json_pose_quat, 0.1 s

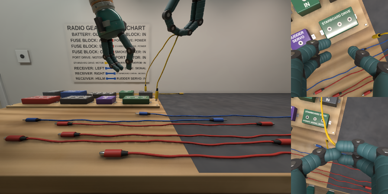R 519 -98 243, 39 14 -91, 27 -96 -3, 0, tips 0 -6 129, 12 3 130, -12 4 131. L 542 78 158, 29 -23 -93, -48 -88 7, 26, tips 0 22 146, 12 -21 147, -12 -21 146. Base. Head 0 13. Camera 191 0 126, 98 0 -22, 0 -100 0
{"right": {"position": [0.519, -0.098, 0.243], "rotation": [0.045, -0.968, -0.131, -0.209], "gripper": 0.000, "thumb": [0.000, -0.006, 0.129], "index": [0.012, 0.003, 0.130], "middle": [-0.012, 0.004, 0.131]}, "left": {"position": [0.542, 0.078, 0.158], "rotation": [0.077, 0.953, -0.237, 0.169], "gripper": 0.026, "thumb": [0.000, 0.022, 0.146], "index": [0.012, -0.021, 0.147], "middle": [-0.012, -0.021, 0.146]}, "base": [0.000, 0.000, 0.000], "head": [0.000, 0.219]}

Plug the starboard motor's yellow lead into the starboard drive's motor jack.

{"right": {"position": [0.519, -0.097, 0.243], "thumb": [0.000, -0.002, 0.126], "index": [0.012, 0.000, 0.129], "middle": [-0.012, 0.000, 0.129]}, "left": {"position": [0.538, 0.075, 0.155], "rotation": [0.081, 0.952, -0.239, 0.172], "gripper": 0.027, "index": [0.012, -0.021, 0.146]}}
